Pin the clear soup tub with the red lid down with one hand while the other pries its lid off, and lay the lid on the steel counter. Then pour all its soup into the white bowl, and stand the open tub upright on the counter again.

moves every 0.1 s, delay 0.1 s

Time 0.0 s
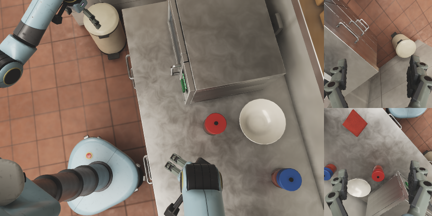C579 R518684238500600501417500556104e510576177 L424724379500600500417500556104e380677313

hold
R500501500 L500501500
R500506500e500506500 L500506500e500506500
R500512500e500513499 L500512499e500514500
R499518499e500520498 L499519499e500521500
R499522499e501522500 L500522500e500522500
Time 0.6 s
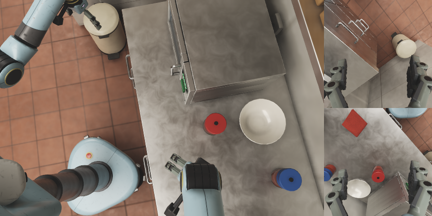C579 R518688239500600501417500556104e510581177 L424727379499600500417500556104e380682313

R499527500e502524503 L499527500e500523500
R500527500e502524503 L500526500e500523499
R500523500e501523501 L500524500e500523500
R500521500e500522499 L500521500e500522500
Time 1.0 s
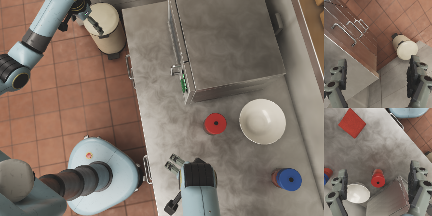C579 R518699238500600501417500556104e511591178 L424738379499600500417500556104e380691313

R500521499e500522499 L500521499e500522500
R500520500e500521499 L499519499e500522500
R500519500e500521499 L500520500e500522500
R499520500e500521499 L500521500e500522500
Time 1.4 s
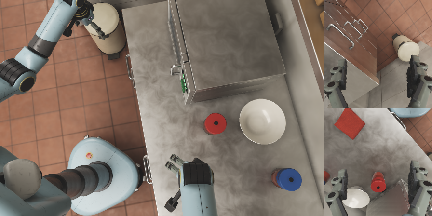C579 R518708238500600501417500556104e511600178 L424747379499600500417500556104e380700313

R499521500e500522499 L500521500e500522500
R499522500e501522500 L500521500e500523500
R500521499e501523499 L500521500e500523500
R500521499e501523499 L499521500e500523500
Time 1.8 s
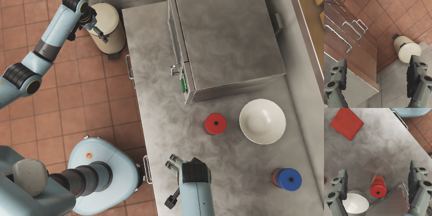C579 R518717239500600501417500556104e511610178 L424757379500600500417500556104e380710313

R500521500e501522499 L499521499e500523500
R499520500e500522499 L499520499e500523500
R499516500e499521496 L500516500e501522501
R499510499e499516495 L500509500e501516501
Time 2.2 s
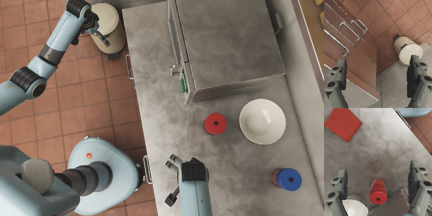C579 R518726239500600501417500556104e511619177 L423765379499600500417500556104e380720313

hold
hold
hold
hold
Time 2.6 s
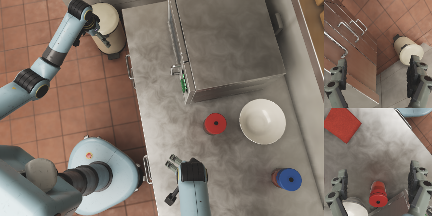C579 R518727238500600501417500556104e511620176 L424766379500600500417500556104e380721314

hold
R501501500501504502500
R503502501503508504500
R505504503506514508500
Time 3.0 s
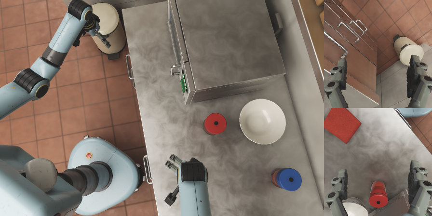C579 R518727239499600502419498559104e512623174 L423767379500600500417500556104e380721314

R508506504508520511500
R509508505509524513500
R510508506509525514500
R510508506509525516500
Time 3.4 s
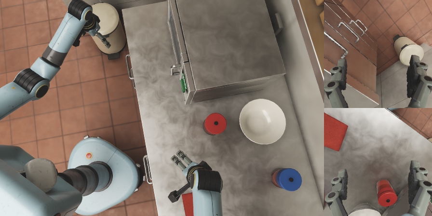C579 R522730240485598516442478578104e517639161 L424767379500600500417500556104e380721314

R511507507509525516500
R511508507509525516500
R512508508508524517500
R512509509508524518500e498548486
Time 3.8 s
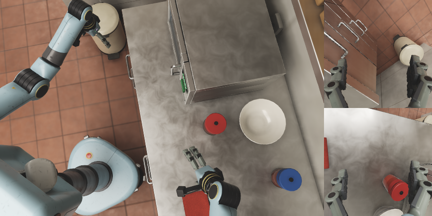C579 R527733243471588537481457588104e518661150 L424767379500600500417500556104e380721314

R513509511507524518500e496534490
R514509510508523518500e495536492
R515508510507523519500e492546492 L500500500
R515508512508523520500
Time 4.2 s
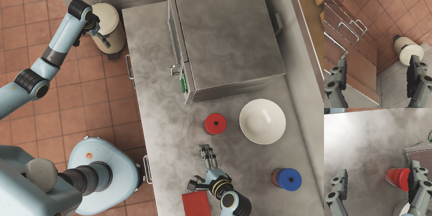C579 R533737247465574557524448582104e516678146 L424767379500600500417500556104e380721314

R516510513507522521500
R517510514507521521500
R517511514507521521500
R518511514506520522500
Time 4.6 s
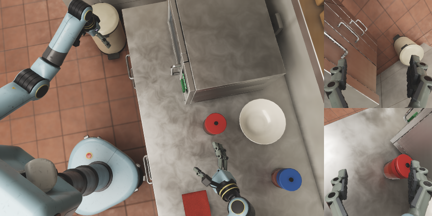C579 R539741253465556575563455563104e511699147 L424767379500600500417500556104e380721314

R519511515506520523500
R519512516506520523500
R519512516506519523500
R518510515506516521500
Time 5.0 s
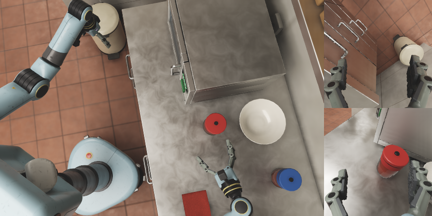C579 R547746259473538588590477538104e506715154 L424767379499600500417500556104e380721314

R515509512505513518500
R511507509503510513500
R507504506502507508500
hold
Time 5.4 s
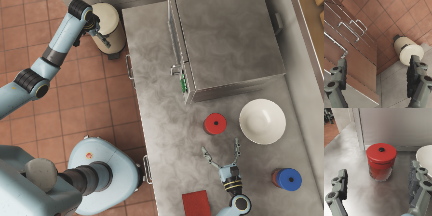C579 R553750264480527594598498521104e503722160 L424767379499600500417500556104e380721314

R501500500500501501500
hold
hold
hold
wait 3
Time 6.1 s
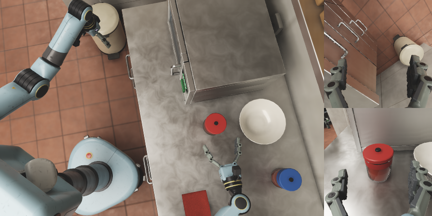C579 R554750264481526595598500519104e503722160 L424767379499600500417500556104e380721314

hold
R499502505
R497507511
R496513521
R495519528500501500500
R494520533
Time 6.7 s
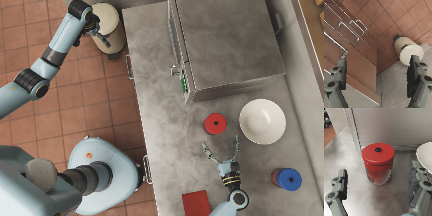C579 R553754270481526595598500520104e501728169 L424767379499600500417500556104e380721314

R493519534
R493516532
R494514528
R496510522
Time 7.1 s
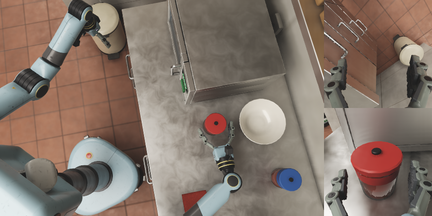C579 R550762285481525595598500519104e498734183 L424767379499600500417500556104e380721314

R497506515
R498504509
R498502506
hold
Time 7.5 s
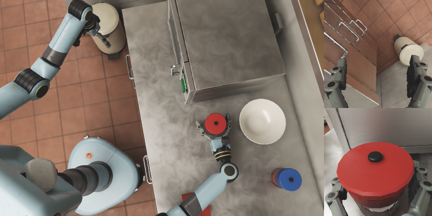C579 R549765291482526595598500519104e497735189 L424767379499600500417500556104e380721314

hold
hold
R500500499500500500465
hold
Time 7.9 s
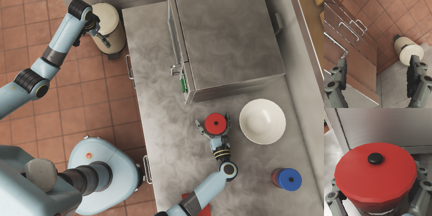C579 R549765291482526595598500519102e497735189 L424767379499600500417500556104e380721314

hold
hold
hold
hold
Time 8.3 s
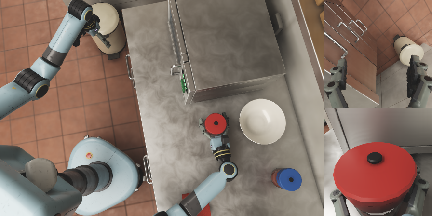C579 R549765291482526595598500519082e497735189 L424767379499600500417500556104e380721314

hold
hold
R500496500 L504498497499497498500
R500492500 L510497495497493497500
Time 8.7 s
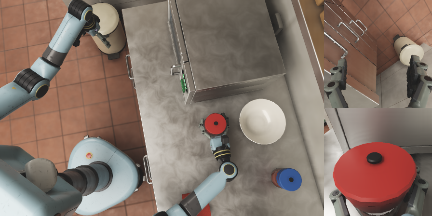C579 R549765291482526595598500519080e497735189 L424767379500600499416501555104e380721314

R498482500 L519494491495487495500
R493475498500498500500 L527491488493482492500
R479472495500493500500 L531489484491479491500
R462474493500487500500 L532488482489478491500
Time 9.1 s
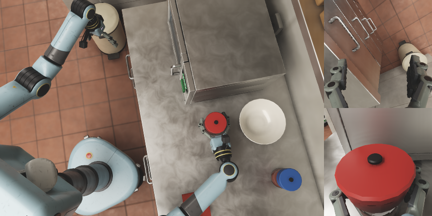C579 R543755290476526593597500525088e498734184 L436763373513599489405515528104e383718314

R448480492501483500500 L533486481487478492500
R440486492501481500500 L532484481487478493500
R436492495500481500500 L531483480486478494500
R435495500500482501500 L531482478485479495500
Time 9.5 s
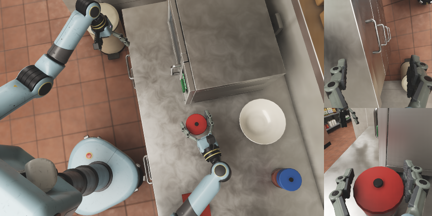C579 R522750288456526586589500545090e494736178 L448758366525594479403525497104e387715314

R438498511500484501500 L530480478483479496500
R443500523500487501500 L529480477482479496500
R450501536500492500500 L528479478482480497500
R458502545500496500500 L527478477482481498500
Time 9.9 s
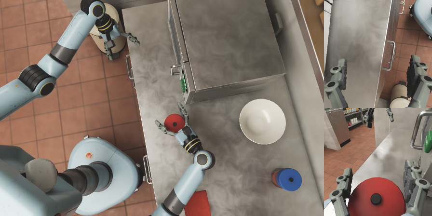C579 R498750297442526577580500560087e484744189 L461750356538586466411524462104e391712314

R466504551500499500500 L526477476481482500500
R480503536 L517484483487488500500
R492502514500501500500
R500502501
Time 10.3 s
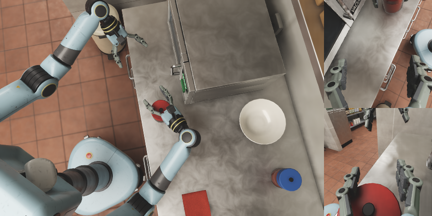C579 R489750311441526576579500561069e476747203 L468743349545579459420516443104e393711312

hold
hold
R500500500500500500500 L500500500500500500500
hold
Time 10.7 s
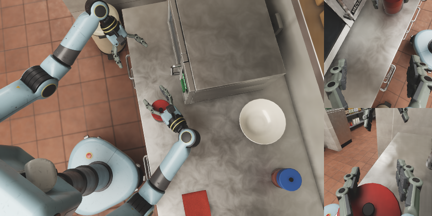C579 R489750311441526576579501561069e476747203 L468743349545579459420516443104e393711312

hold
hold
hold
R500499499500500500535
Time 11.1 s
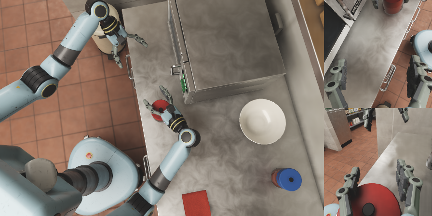C579 R489750311441526576579501561069e476747203 L468743349545579459420516443104e393711312

R500497499
R500494497
R501492495
R503493490501499500500
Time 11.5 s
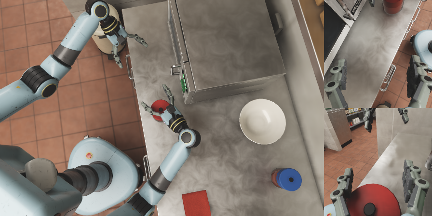C579 R489748310441526576579501561102e477747202 L468743349545579459420516443104e393711312

R507495485501498500500
R512499479500498500500
R515502473500497500500
R518509470501497500500
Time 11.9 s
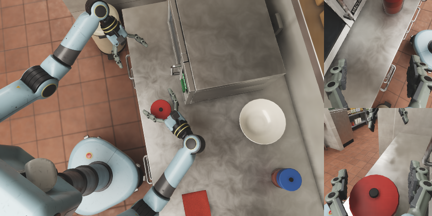C579 R493748302439526575577500563104e482745195 L468743349545579459420516443104e393711312

R520515470501497500500
R518519475
R515519481
R510515488
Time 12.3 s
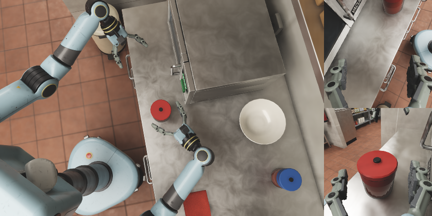C579 R501755291437525573576500565104e487743187 L468743349545579459420516443104e393711312

R506510493
R503505497
hold
hold
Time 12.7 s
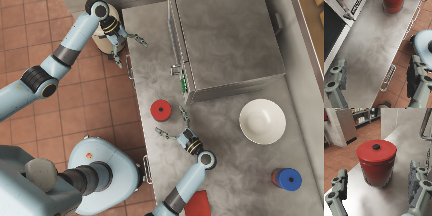C579 R503758289437525573576500565104e487742186 L468743349545579459420516443104e393711312

R499499500
hold
hold
R496502503
R492505508
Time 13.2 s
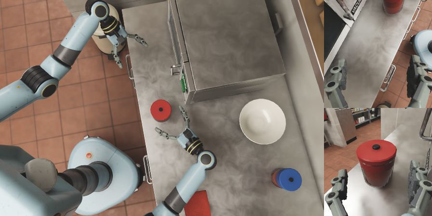C579 R502758290437525573576500565104e487743187 L468743349545579459420516443104e393711312

R486508515
R482511520
R481511521
R482510519
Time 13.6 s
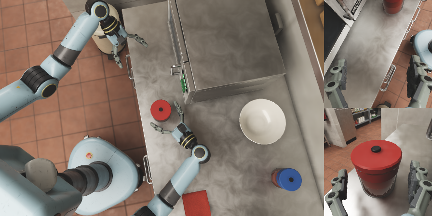C579 R496762297437525573576500565104e481746194 L468743349545579459420516443104e393711312

R486507515
R490505511
R494503507
R496502504
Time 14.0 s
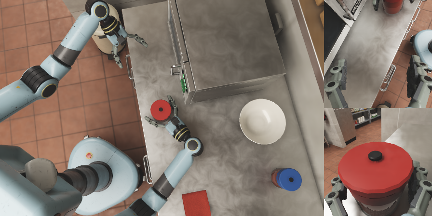C579 R491765302437525573576500565104e477747198 L468743349545579459420516443104e393711312

hold
hold
R500500500500500500460
R500500500500500500460
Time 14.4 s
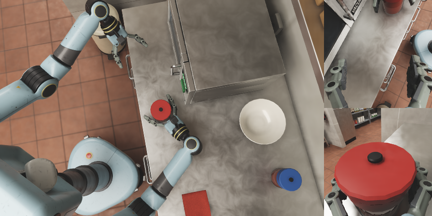C579 R491765303437526573576500565101e477747199 L468743349545579459420516443104e393711312

R500499500500500500461
hold
hold
hold
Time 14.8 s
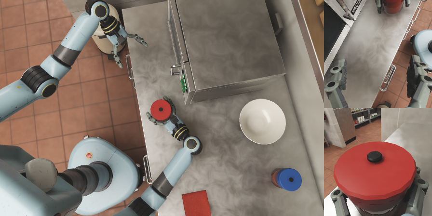C579 R491765303437526573576500565081e477747199 L468743349545579459420516443104e393711312

hold
hold
R499496499 L501498497498500500500
R499491499 L503497494496499499500
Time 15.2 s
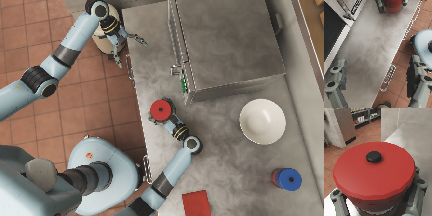C579 R491765303437525573576500565078e477747199 L468743349545579458420515443104e393710312

R499483501 L506495490493498498500
R499474504 L509494485490497498500
R495466514500501500500 L511492482487497498500
R490465526500503500500 L512491481486497498500
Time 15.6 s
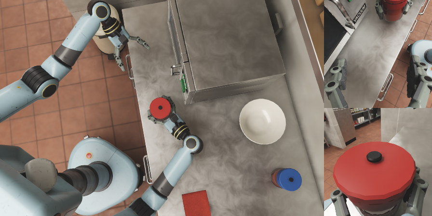C579 R490755305437526574576500565077e478747200 L472741343549571449422509438104e394710312

R484479542500508500500 L510491483487498498500
R481496551500512500500 L508493486490498498500
R484510549500514500500 L505495490493499498500
R490516540500514500500 L503497493495499499500
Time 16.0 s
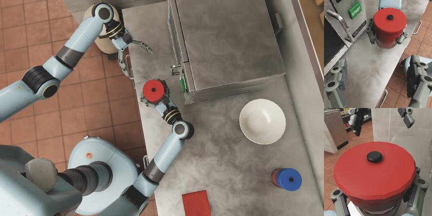C579 R483752325448525582584500554076e468748213 L476738338552562441424501435104e395710311

R496516527500511499500
R499512517500507499500
R500506507
hold
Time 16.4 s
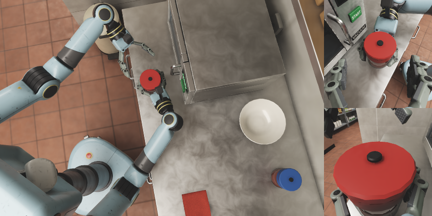C579 R482757333457525587590500544076e462748218 L476738337552560440425500434104e395710311

hold
L500499499
hold
hold
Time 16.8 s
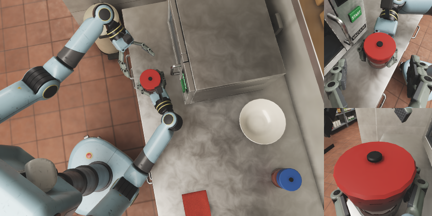C579 R482757333457526587590500544076e462748217 L476738337552560440425500434104e395710311

hold
hold
hold
R500505500500501500500 L499499499
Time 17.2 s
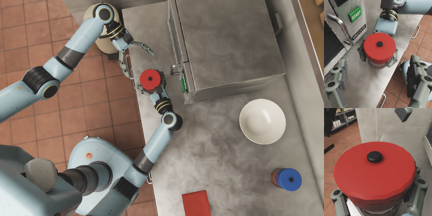C579 R482757333457526587590500544076e462748217 L476738337552560440425500434104e395710311

R500511500
R499515500
R499515499
R500514499
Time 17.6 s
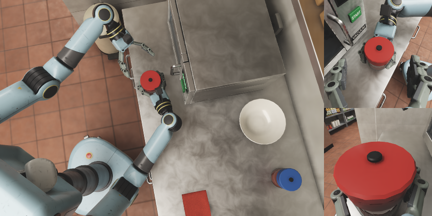C579 R482763333458525587590500544076e461748217 L476738337552560440425500434104e395710311

R500511499
R500507500
R500505500
hold
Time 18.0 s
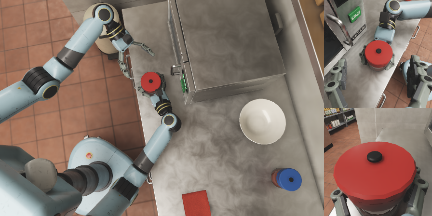C579 R482765333458525587590500543076e462748217 L476737336552560440425500434104e395710311

hold
R499506500 L504504497
L507509493
L511517488
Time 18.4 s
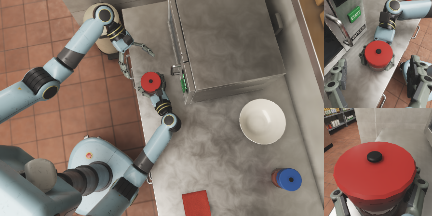C579 R482765333458525587590500543076e462748217 L477739335552560440424500434104e395710310

L514522485
L516524483
L515521483
L512516487
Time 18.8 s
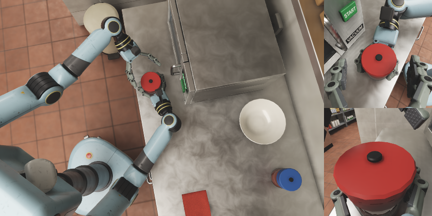C579 R482765333458525587590500543076e462748217 L483748328552560440424500435104e398712306

L509511491
L505507495
L503504497
hold
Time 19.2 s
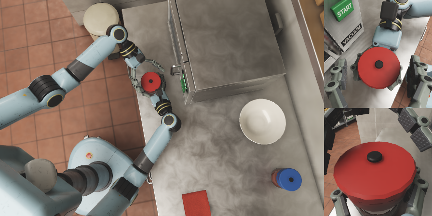C579 R482765333458525587590500543076e462748217 L486752325552560440425500434104e399712304

L501501500
L500500501500500500469
L500500501
hold
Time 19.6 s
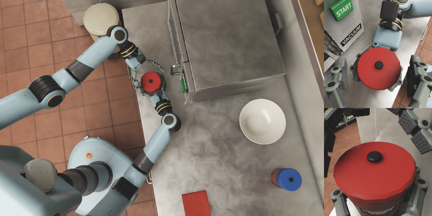C579 R482765333458525587590500543076e462748217 L486752325552560440425500434096e399712304

hold
hold
R499507499 L502500501
L502500501500500500500
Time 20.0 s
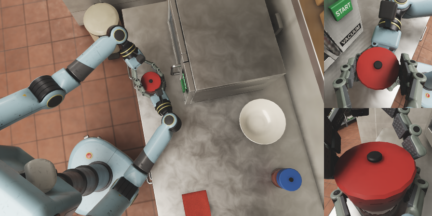C579 R482765333458525587590500544076e462748218 L486752325552560439424500435079e399712304

L502499501499500501500
L502497501497500503500
L502495501496500505500
R499507499 L501494501495499506500
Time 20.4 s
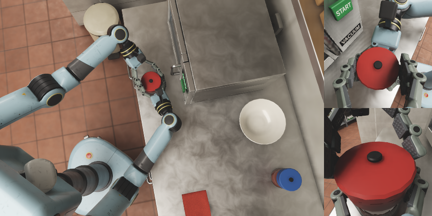C579 R482765334458525587590500543076e462748217 L486751325550560437424495435079e400708306

L501494501496499505500
L500494501497500503500
L497489504
L492484508500500500500
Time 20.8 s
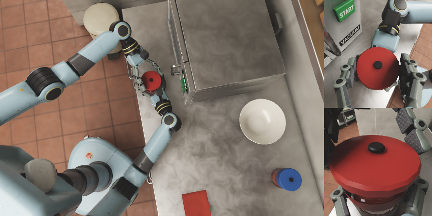C579 R482765334458525587590500543076e462748217 L486748325547560435425489435079e401703308

L487482513
L485485516
L487489514
L492493509
